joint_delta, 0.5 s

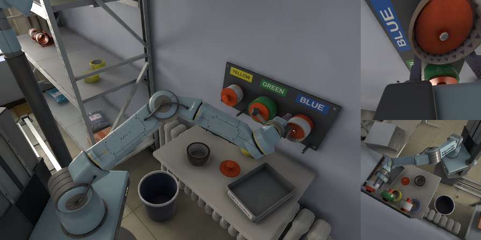R joints -38 59 -61 75 124 81 -40, 804 226 238, 72 69 0, 0 1 -100, 72. Torso joints 434. Base. Camera 419 -417 746, -1 77 -63, 100 2 1

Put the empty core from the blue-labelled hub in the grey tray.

R493484497547481538468500 B500500500
